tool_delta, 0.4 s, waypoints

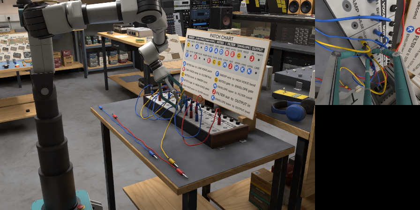R 97 504 1423, 51 84 -19, 78 -54 -30, 32, tips 0 -22 200, 20 11 200, -19 11 199. Base. Camera 607, -1 34 94, 100 2 0

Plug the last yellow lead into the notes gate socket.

R502514483554500500501t500499499i500500500m501500500 B500500500
